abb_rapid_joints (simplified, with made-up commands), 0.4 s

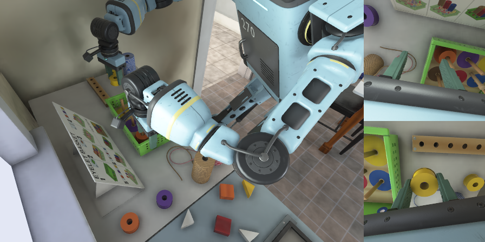R joints 97 27 -84 73 74 -82 7, 590 -179 786, 1 0 -100, 63 -78 0, 48. L joints 81 32 -63 97 61 -99 76, 508 169 808, 0 0 -100, 35 -94 0, 65. Torso joints 411. Base. Camera 534 567 1327, -22 -63 -75, -96 26 6
T_ROB_R: MoveAbsJ [97.0,27.1,-84.0,72.7,74.3,-81.8,7.0], v10, fine, tool0;
T_ROB_R: g_MoveTo 47.7;
T_ROB_L: MoveAbsJ [80.8,31.8,-62.7,96.7,60.8,-99.1,75.7], v10, fine, tool0;
T_ROB_L: g_MoveTo 65.0;
Set_torso [410.8];
Set_base [0.0,0.0,0.0];

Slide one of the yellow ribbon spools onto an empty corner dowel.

T_ROB_R: MoveAbsJ [99.6,17.8,-83.3,72.8,74.6,-86.4,27.9], v300, fine, tool0;
T_ROB_R: g_MoveTo 43.0;
T_ROB_L: MoveAbsJ [75.3,43.9,-60.1,99.3,61.9,-93.5,67.3], v300, fine, tool0;
Set_base [0.0,0.1,0.0];
